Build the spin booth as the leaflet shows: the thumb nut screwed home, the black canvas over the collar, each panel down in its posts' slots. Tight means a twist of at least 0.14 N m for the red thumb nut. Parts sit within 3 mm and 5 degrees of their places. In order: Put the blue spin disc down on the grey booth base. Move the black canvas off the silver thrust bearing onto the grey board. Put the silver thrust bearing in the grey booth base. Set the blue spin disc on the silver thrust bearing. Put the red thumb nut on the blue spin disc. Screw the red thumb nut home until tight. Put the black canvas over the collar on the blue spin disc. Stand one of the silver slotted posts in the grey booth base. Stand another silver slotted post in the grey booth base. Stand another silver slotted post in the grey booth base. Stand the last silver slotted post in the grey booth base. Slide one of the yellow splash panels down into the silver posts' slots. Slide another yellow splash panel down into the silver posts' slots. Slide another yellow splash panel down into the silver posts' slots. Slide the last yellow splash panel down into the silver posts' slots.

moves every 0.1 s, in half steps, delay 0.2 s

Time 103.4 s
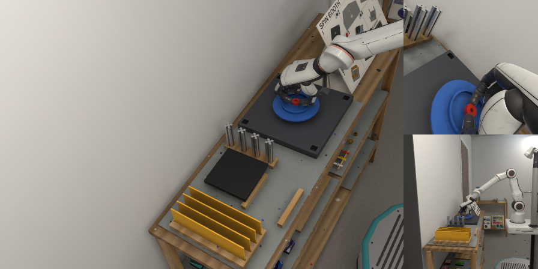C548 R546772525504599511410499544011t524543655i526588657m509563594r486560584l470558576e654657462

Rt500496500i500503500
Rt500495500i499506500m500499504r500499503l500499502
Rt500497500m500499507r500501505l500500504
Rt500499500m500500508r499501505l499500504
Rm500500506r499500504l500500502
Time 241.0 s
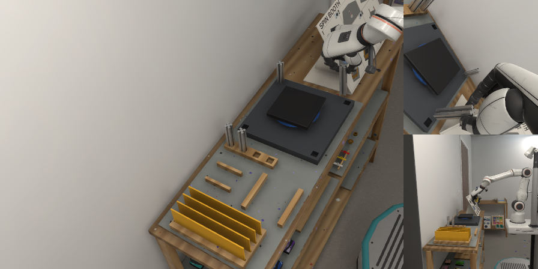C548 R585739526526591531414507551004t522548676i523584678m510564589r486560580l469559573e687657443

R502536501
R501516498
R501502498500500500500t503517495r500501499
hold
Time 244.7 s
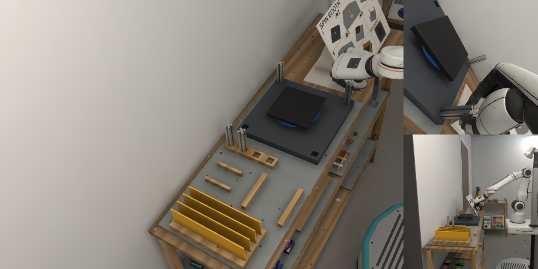C548 R591759526524587543417495556004t523548676i523584678m510564589r486561580l469559572e689657443

hold
Rt501508498i501491498
R500500500t500499500i500499500
Ri500501500
Rt500498500i500501500
Rt500499500i500502500
Rt501498500i500502500
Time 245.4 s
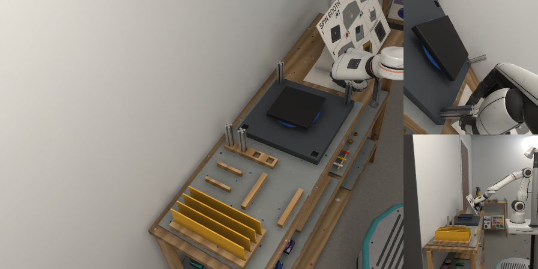C548 R591760526524587543417495556007t523546676i523586679m510564589r486561580l469559572e689657443

Rt500492500i499509499m500497504r500500504l500500503
Rt499487500i499513499m500499505r500499506l500498504
Rm499499510r500495507l501497508
Rt499494500i499506500m499499509r500498508l501498507
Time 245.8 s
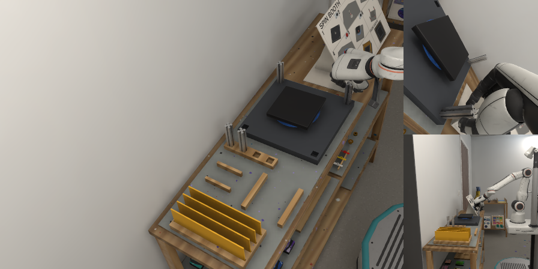C548 R591760526524587543417495556014t523541677i522591678m510562592r486560582l469559574e689657443

Rm499500508r500501505
Rm500500503r500501505
Rm500500503l500500502
Rm500500503
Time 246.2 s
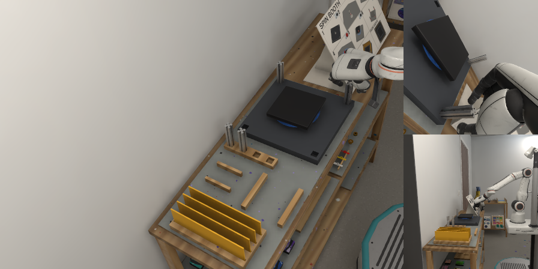C548 R591760526524587543417495556027t521533677i522601678m509562602r486559590l469556582e689657443

R502488501r500499501
R502470501r500499501l501499501
R495454497500498500500
R484450492500492500500
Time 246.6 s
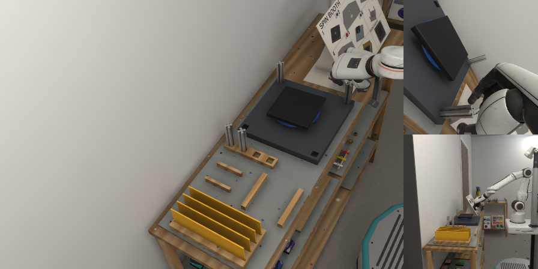C548 R591758526524587543417496556027t521533677i522601678m509561605r486557593l469556584e690657443

R467460483500482500500
R449482472500472500500
R437496465501466498500
R433500464501464498500
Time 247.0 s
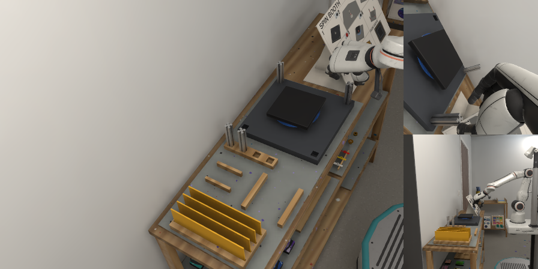C548 R586749524520587546412495547027t521533677i522601678m509561605r486557594l470555584e693658441

R433500464498464499500
R435502464498464501500
R433502464499464502500
R433500464499464502500
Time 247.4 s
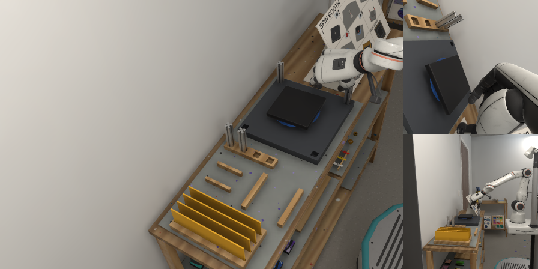C548 R570749516509586550403497523027t521533677i522601678m509561605r486557594l470555584e689657444

R435500464498464501500
R435500464498462501500
R434500466498464501500
R436500467498466501500
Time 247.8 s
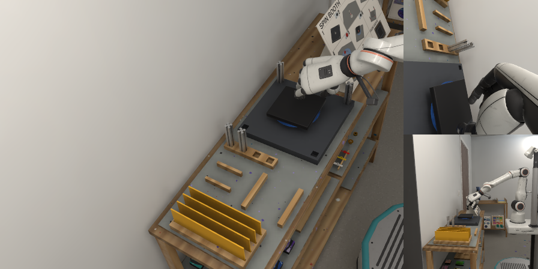C548 R555749508497586550400498496027t521533677i522601678m509561605r486557594l470555584e683656447

R438502467498466501500
R440502468499466502500
R438500467498466501500
R437500465498466501500
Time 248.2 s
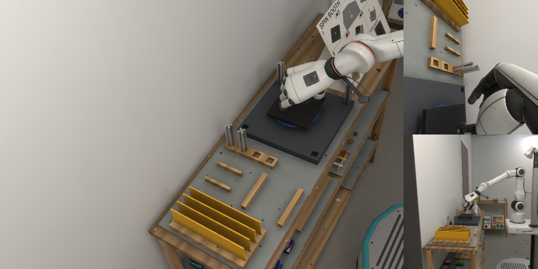C548 R540750501485586548405499470027t521533677i522601678m509561605r486557594l470555584e673655451

R434500466498464501500
R434500466498464501500
R434498466498464501500
R434498466498464501500
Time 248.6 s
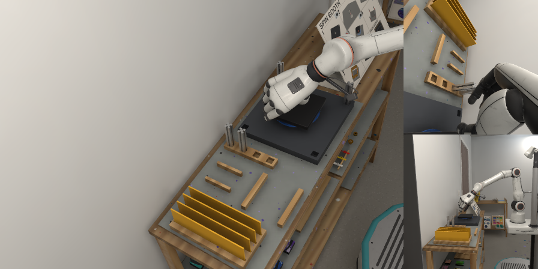C548 R526750493473587542416500446027t521533677i522601678m509561605r486557594l470555584e662655455

R434500466498464501500
R436500469498464501500
R439502472498468501500
R454514486498478501500
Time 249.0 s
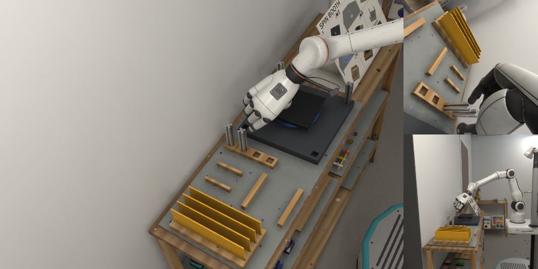C548 R510750485464587533433500426027t521533677i522601678m509561605r486557594l470555584e648658459

R469522498499488502500
R489514503499496502500
hold
hold
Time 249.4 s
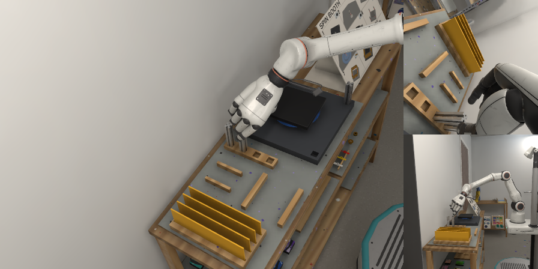C548 R501753483459587528444500417027t521533677i522601678m509561605r486557594l470555584e636663463

R504500501
R501504502t500503500i500497500
R494516507t500505500i500496500
R489526512i500496500
